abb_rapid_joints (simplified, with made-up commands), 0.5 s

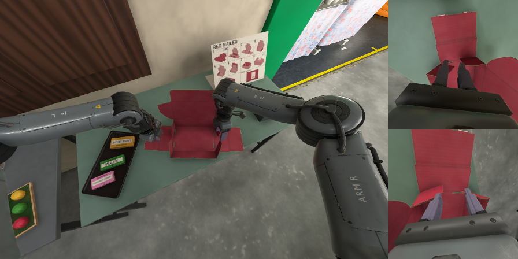R joints 96 12 -121 67 -73 25 40, 540 -143 90, -20 -4 -98, -95 -23 20, 54. L joints 99 39 -110 108 -67 -7 49, 506 178 141, 21 -5 -98, 92 -32 21, 25. Torso joints 417. Base. Head 0 62. Camera 224 0 731, 47 0 -88, 0 -100 0
T_ROB_R: MoveAbsJ [95.8,11.9,-121.1,66.8,-73.3,24.7,40.3], v10, fine, tool0;
T_ROB_R: g_MoveTo 54.1;
T_ROB_L: MoveAbsJ [99.3,39.0,-109.7,107.6,-67.4,-7.1,48.6], v10, fine, tool0;
T_ROB_L: g_MoveTo 25.0;
Set_torso [416.8];
Set_base [0.0,0.0,0.0];
Set_head [0.0,62.0];

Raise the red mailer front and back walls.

T_ROB_R: MoveAbsJ [95.1,11.6,-121.4,66.1,-72.9,24.8,40.1], v10, fine, tool0;
T_ROB_R: g_MoveTo 54.4;
T_ROB_L: MoveAbsJ [95.9,27.5,-107.5,97.9,-72.8,-1.6,67.8], v150, fine, tool0;
Set_torso [419.7];
Set_base [0.0,0.1,0.0];
